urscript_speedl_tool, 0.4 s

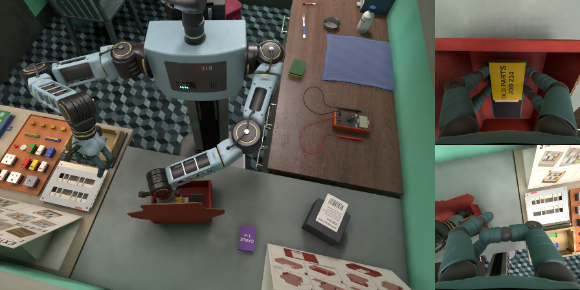R -397 753 337, -13 94 -32, -93 0 37, 0, tips 18 -30 131, 19 -21 84, -19 30 131, -19 -30 131. L -205 1003 295, 0 100 0, -3 0 100, 52, tips 18 34 131, 19 -35 131, -19 -34 131, -19 34 131. Base. Camera 1834, -3 88 47, 100 3 0

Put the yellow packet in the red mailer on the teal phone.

speedl(in_tool([0.000, 0.000, 0.000, 0.00, 0.00, 0.00]), a=5) # right
rq_move(255) # right
set_thumb([0.000, 0.000, 0.000]) # right
set_index([0.000, 0.000, 0.000]) # right
set_middle([0.000, 0.000, 0.000]) # right
set_ring([0.000, 0.000, 0.000]) # right
speedl(in_tool([0.000, 0.000, 0.000, 0.00, 0.00, 0.00]), a=5) # left
rq_move(110) # left
set_thumb([0.000, 0.015, 0.000]) # left
set_index([0.000, -0.013, 0.000]) # left
set_middle([0.000, -0.013, 0.000]) # left
set_ring([0.000, 0.013, 0.000]) # left
set_base([0.000, 0.000, 0.000])
